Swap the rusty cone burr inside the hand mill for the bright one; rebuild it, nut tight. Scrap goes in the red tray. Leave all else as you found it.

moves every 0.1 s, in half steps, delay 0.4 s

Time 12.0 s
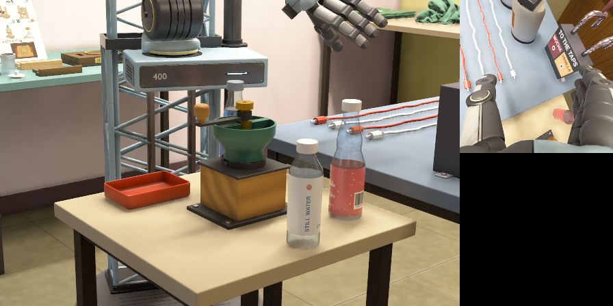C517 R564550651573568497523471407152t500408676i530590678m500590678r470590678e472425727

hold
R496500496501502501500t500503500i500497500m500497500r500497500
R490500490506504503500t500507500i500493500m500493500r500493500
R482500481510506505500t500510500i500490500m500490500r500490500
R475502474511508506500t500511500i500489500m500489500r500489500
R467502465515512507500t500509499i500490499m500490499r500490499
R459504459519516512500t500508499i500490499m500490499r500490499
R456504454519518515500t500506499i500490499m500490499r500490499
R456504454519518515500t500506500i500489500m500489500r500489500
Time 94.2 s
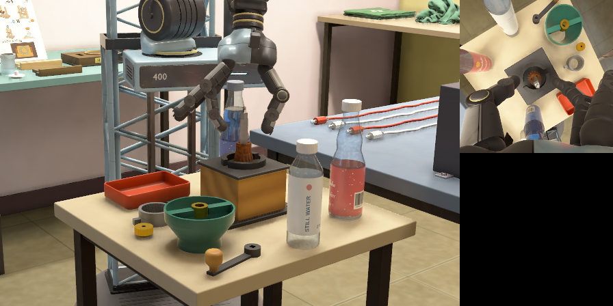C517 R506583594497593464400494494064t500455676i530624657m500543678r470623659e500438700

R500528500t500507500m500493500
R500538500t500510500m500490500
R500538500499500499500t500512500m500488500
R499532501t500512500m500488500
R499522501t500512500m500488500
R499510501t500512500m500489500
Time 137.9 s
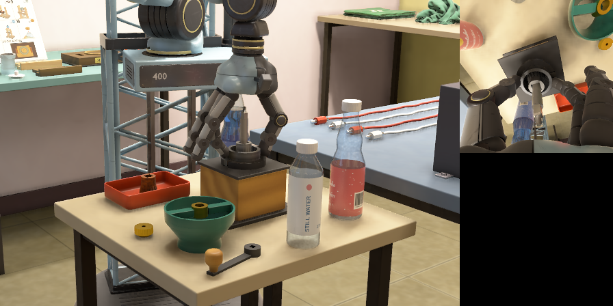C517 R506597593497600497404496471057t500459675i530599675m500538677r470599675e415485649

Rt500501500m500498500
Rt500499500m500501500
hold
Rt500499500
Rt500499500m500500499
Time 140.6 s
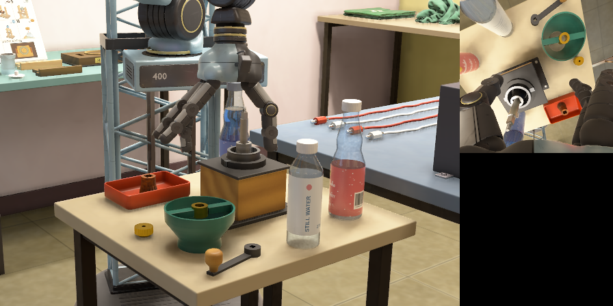C517 R498590577499598481403495478138t500420676i530621660m500581678r470624657e411481654

R472516447480506497500i500501499
R477518456482506495500i500501499e489514497
R481520466485504495500
R487520474489504497500
R489518480492502497500
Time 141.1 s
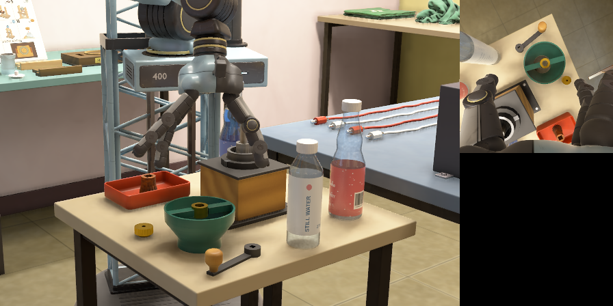C517 R491593561502593463401496486152t500410676i530624657m500590678r470624657e408482654

R495518486493502498500
R495516491
R499510496
hold
R500500500
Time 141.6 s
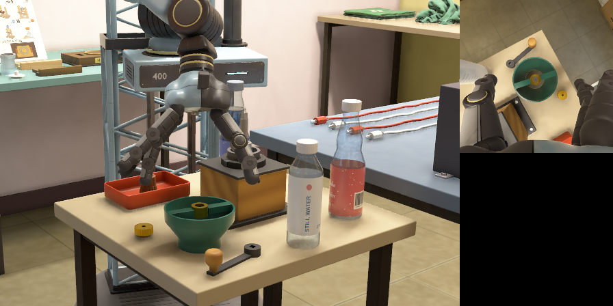C517 R486598552504588453401498489152t500408676i530624658m500590678r470624657e406486653

hold
hold
hold
hold
R501516501t500504500i500501499m500496500
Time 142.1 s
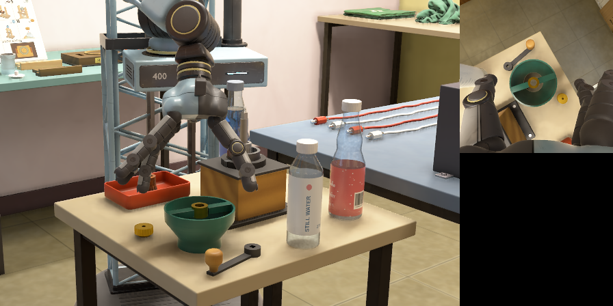C517 R485600551503587451401498490152t500408676i530624658m500590678r470624657e406487652

R503532503t500507500m500493500
R506544503t500510500m500490500
R506544503499500499500t500511500m500490500
R503538503t500510500m500489500
R501526501t500508500m500489500
R501512501t500506500m500489500
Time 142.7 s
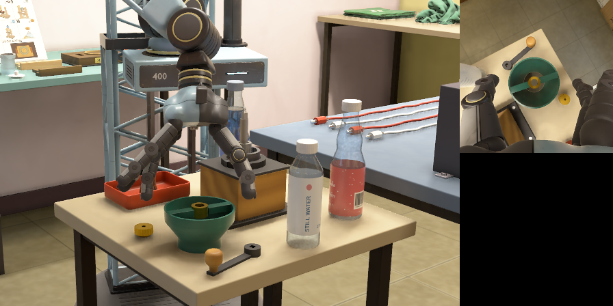C517 R486605551503587451401498490147t500414676i530623659m500584678r470624657e406488651

Rt500506500m500496500
Rt500506500m500501500
Rt500499501m500494501
Rt500505502i500499501m500480501r500495505
Rt500513502i500495504m500466499r500493506
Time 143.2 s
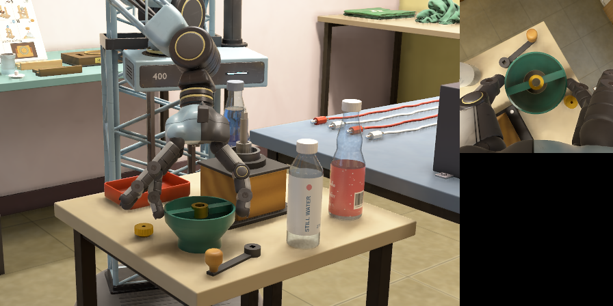C517 R487612551504587451401499490119t500426676i530623659m500569678r470624657e407493649

Rt500519502i500491507m500468499r500493506
Rt500523501i500491507m500467498r500492506
Rt500525501i500492506r500492506
Ri500492505r500492506
Rt500523501i500492505r500492505
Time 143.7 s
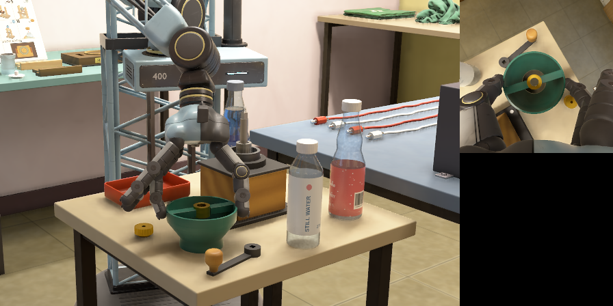C517 R487612551504587451401499490115t500425677i530620662m500564678r470620661e407493649

Rt500522501i500493504r500492505
R500496500t500521501i500493504r500492505
R500488500i500493504m500468498r500492505e497498503
R501472501e497490508
R501448504t500520501i500496502m500470498r500497501e495474518
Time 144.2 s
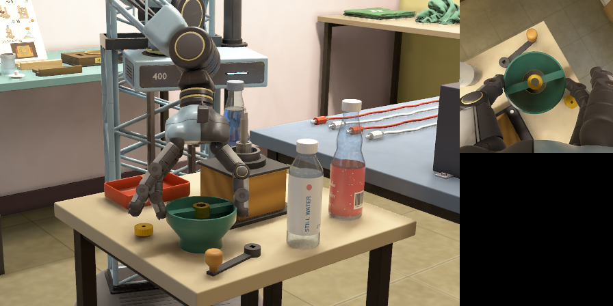C517 R487612551504587451401499490114t500427677i530607670m500564678r470608669e407493649

R503424506500496500500t500519501m500471498r500499500
R504406516500494500500r500499500
R509396524500494500500t500521501i500498501m500467498r500497501
R515394536501494501500t500522502m500466498e493442548
R519398543501492501500t500523502r500496501e492446549
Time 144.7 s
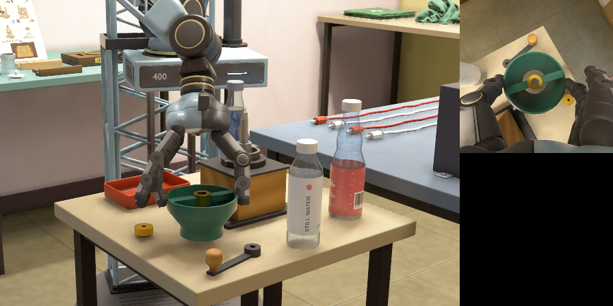C517 R487605552504587451401499490114t500427676i530599675m500565678r470599675e406490650

R521404552500492500500
R525408562500492500500
R529412569501492499500
R532420572501492499500
R533430579500492500500
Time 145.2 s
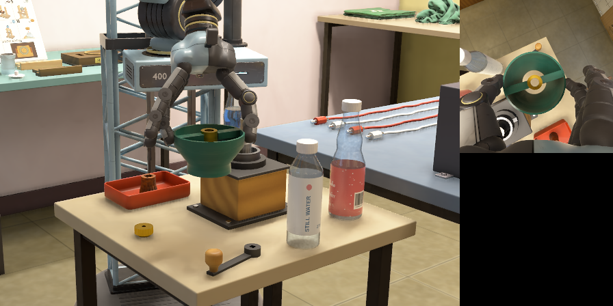C517 R490579560507587451401498484114t500427676i530597676m500564678r470595676e404475662

R536438584501492501500
R536454584503492500500
R532476577501494499500
R527506560
R519528540500498500500
